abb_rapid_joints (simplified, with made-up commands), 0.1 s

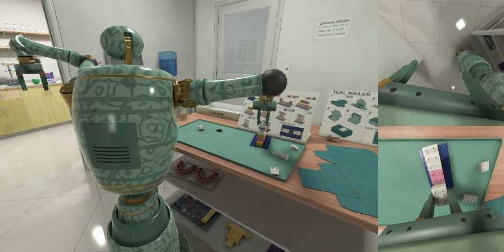R joints 78 115 -73 103 -112 100 -17, 278 -619 135, 0 0 -100, -42 -91 0, 30. L joints 124 12 63 99 13 136 8, 252 580 335, 0 0 -100, 0 -100 0, 110. Torso joints 246. Base. Camera -642 -295 453, 94 7 -34, 7 -100 -2
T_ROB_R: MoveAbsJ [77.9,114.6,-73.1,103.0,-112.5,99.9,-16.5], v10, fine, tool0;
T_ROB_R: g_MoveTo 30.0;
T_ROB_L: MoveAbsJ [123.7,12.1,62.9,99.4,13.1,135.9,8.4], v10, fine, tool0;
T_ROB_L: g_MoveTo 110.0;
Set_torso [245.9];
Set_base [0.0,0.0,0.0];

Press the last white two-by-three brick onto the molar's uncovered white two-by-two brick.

T_ROB_R: MoveAbsJ [77.9,114.6,-73.1,103.0,-112.5,99.8,-16.5], v10, fine, tool0;
T_ROB_R: g_MoveTo 20.3;
